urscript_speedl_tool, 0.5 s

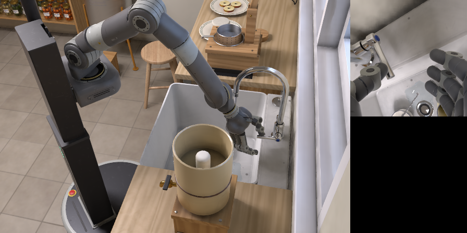R 258 1144 1017, 54 84 -10, -62 32 -72, 64, tips 0 -46 176, 30 41 178, 0 41 178, -30 41 178. Camera 1520, -4 70 72, 100 6 0

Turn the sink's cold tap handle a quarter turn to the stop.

speedl(in_tool([0.039, 0.034, -0.156, 0.00, 0.00, 0.00]), a=5)
rq_move(21)
set_thumb([0.000, -0.076, 0.001])
set_index([0.000, 0.075, 0.001])
set_middle([0.000, 0.072, 0.001])
set_ring([0.000, 0.077, 0.001])
